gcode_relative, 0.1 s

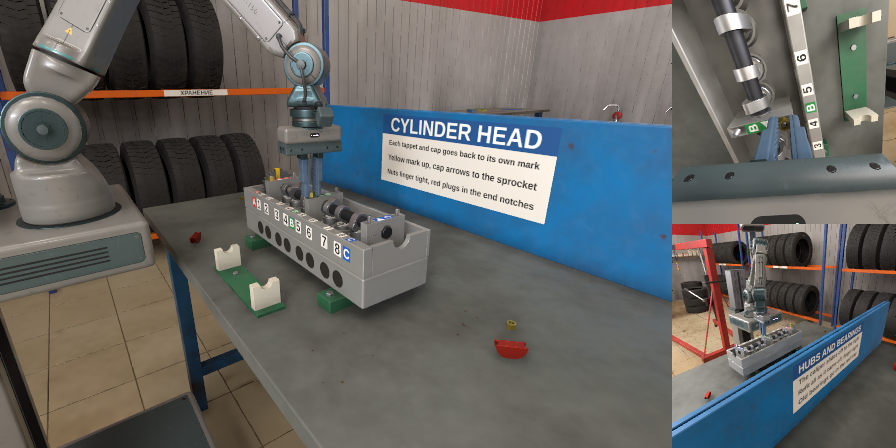R 451 -223 966, 0 0 -100, -99 16 0, 12. Base. Camera 78 -841 1156, 54 77 -34, 82 -57 -1

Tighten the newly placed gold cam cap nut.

G91 G1 X0.0 Y0.0 Z0.0 A0.2 B-0.1 C-12.7 S0.0
